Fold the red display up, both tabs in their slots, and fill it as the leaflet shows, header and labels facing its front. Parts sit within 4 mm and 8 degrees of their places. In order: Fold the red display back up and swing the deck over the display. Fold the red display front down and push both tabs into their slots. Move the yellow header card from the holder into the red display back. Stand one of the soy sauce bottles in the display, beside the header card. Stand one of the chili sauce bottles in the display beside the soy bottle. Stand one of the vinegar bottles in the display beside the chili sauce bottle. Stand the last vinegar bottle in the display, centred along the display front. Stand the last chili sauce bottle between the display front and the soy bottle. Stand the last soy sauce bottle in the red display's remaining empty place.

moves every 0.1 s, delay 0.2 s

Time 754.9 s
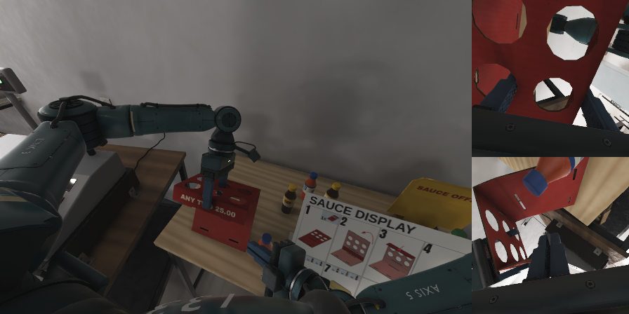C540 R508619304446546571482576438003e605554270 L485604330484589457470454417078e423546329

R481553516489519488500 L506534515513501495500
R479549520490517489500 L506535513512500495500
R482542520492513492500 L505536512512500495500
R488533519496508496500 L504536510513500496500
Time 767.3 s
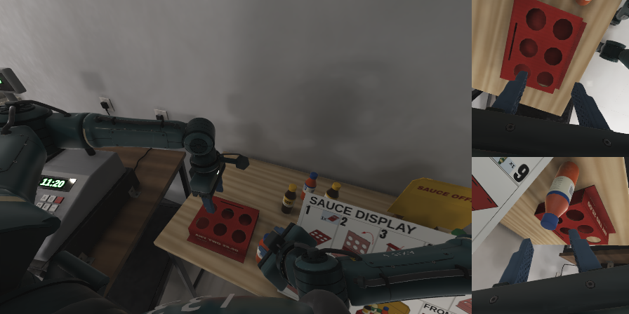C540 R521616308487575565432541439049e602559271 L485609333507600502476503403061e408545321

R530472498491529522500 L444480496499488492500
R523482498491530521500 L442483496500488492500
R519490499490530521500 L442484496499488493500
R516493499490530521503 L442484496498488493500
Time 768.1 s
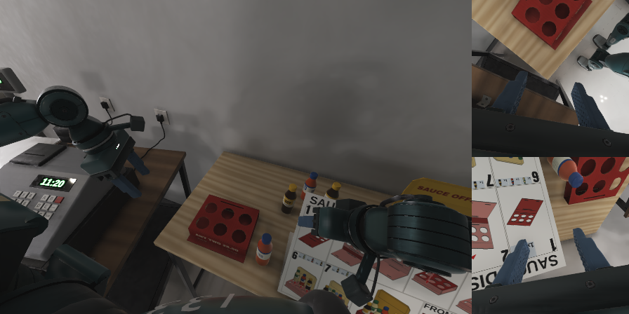C540 R545595306487584553405474517061e622554250 L438586329529596506511502401061e374541273

R515494499490531520500 L479495499
R515494499490531519500
R515494499490532518500
R516494499489532518500
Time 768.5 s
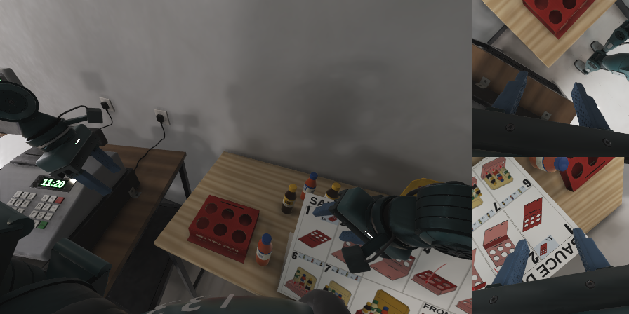C540 R551593305484586548433455559061e625556243 L425583327534594507519500402061e372544259

R516493498489532517500
R516493498489533516500
R516493498489533515500
R516494499489533515500
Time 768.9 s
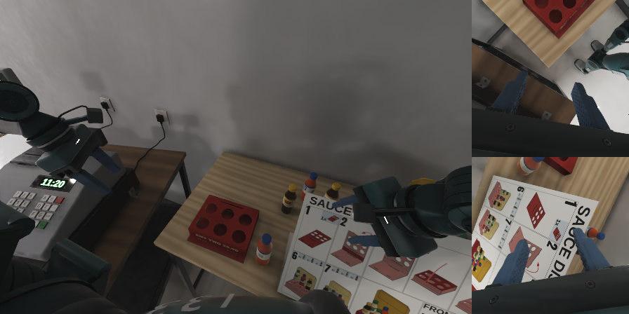C540 R557590305483589542480456587061e626556238 L425583327534594507519500402061e372544259

R516493499489533515500
R517493498488534514500
R517492498488534513500
R517492498489533513500
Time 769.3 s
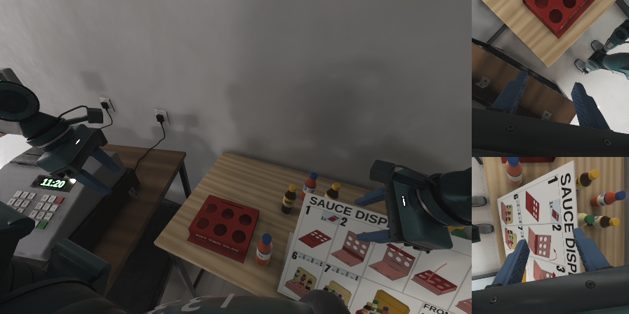C540 R564587304481592535533472590061e628556235 L425583327533594507519500402061e372544259

R516493499489531512500
R513495498491526510500
R507497499495516505500
R503499500498506502500
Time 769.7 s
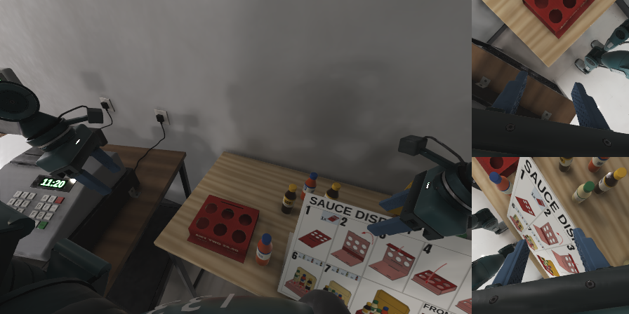C540 R571584303480594529571493570061e629555232 L425583327533594507519500402061e372544259

hold
hold
B500500501
B502499509
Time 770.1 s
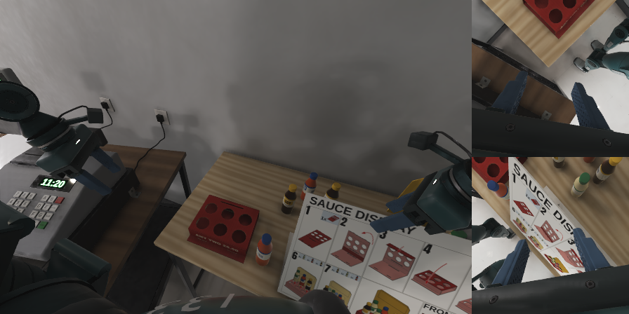C540 R573583303479594528580500560061e629554231 L425583327533594507519500402061e372544259

B506496524
B510494542
B513492556
B516491565
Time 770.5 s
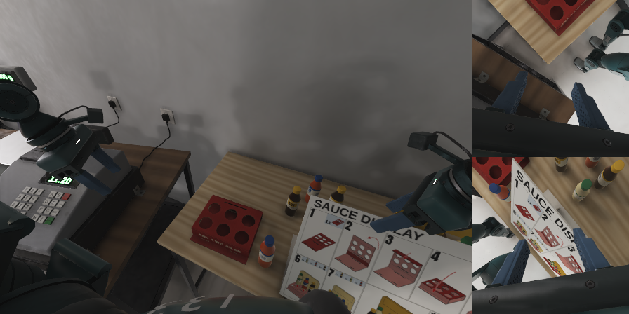C540 R573583303479594528580500560061e629554229 L425583327533594507519500402061e372544261

B517491568
B516491565
B514492557
B511494545
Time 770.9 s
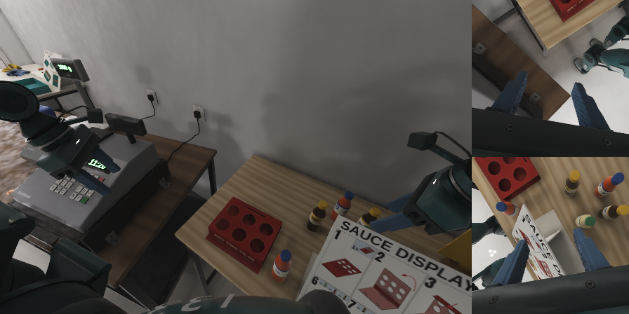C540 R573584303479594527580500560061e628554227 L425583327533594507519500402061e372544261

B507496529
B503498512
hold
hold
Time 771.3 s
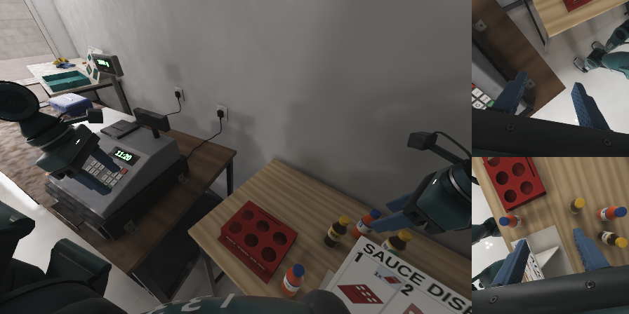C540 R573584303479594527580500560061e629554230 L425583327534594507519500402061e372544259

hold
hold
R515500495499499499497
R533500489498499498495
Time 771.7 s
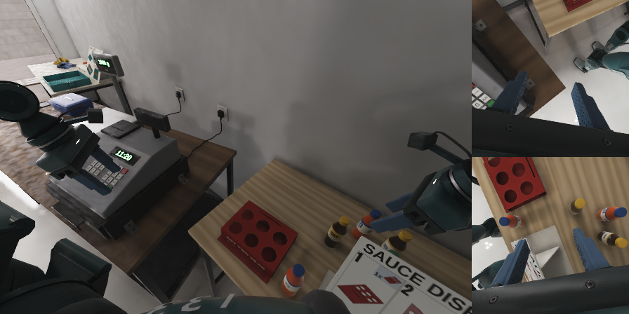C540 R573583303479594528580500560061e629554231 L425583327533594507519500402061e372544259

R549500484496498497500
R557500481495497496497
R562501480495497495500
R563501479495498495500
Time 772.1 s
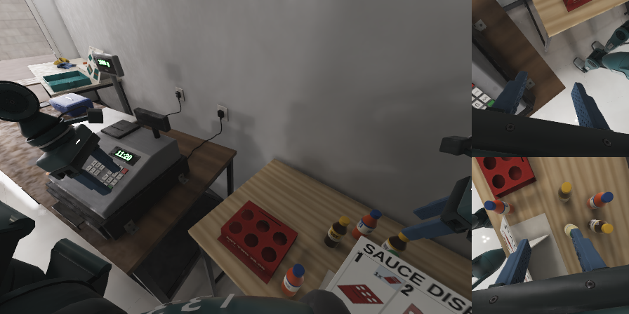C540 R588583298482595523579500562053e631553223 L425583327533594507519500402061e372544259

R564500479495498496500
R564500479495497496495
R563500479495497495500
R563500479495497495497
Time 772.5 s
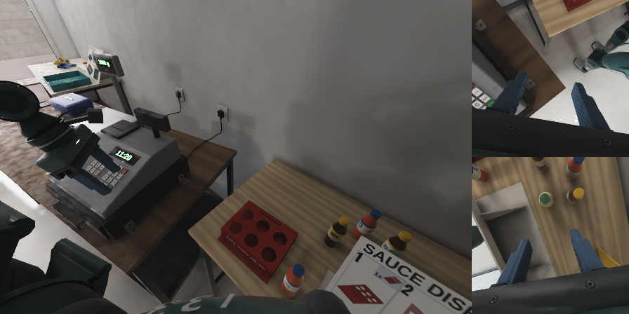C540 R611584290486598517577500564053e632549209 L425583327534594507519500402061e372544259

R563500480496497495500
R564500480496497495500
R564500480495497495500e501495503
R564501480495497494495
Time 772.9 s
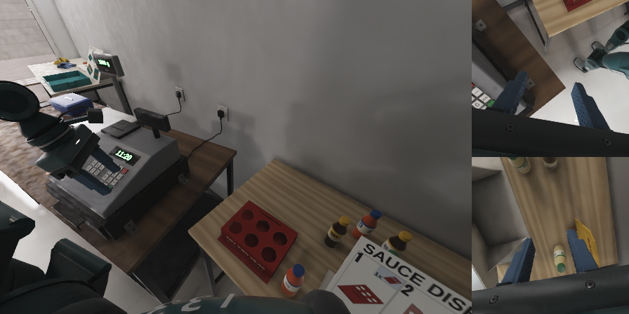C540 R638584281491599510573500568045e632547203 L425583327533594507519500402061e372544259

R562506481495498494500
R555513483496498495500
R535524490497498497500
R514531497
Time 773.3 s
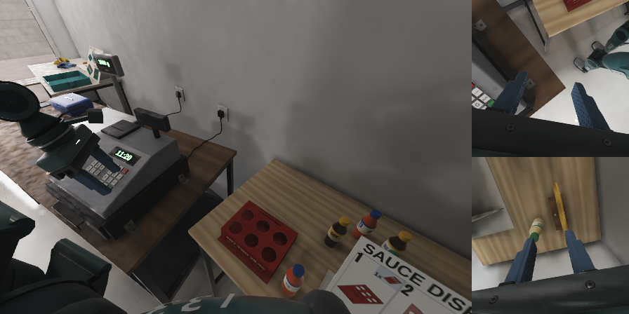C540 R665585272497600502571500571040e632546205 L425583327533594507519500402061e372544259

R502523501
R500509501
hold
hold
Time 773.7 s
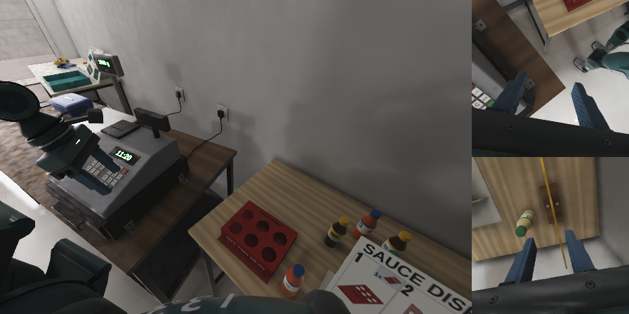C540 R674595269499600500569501572040e632548207 L425583327533594507519500402061e372544259

R504508500500500500497
R508517499500499500491
R507523499
R503524500500500499493
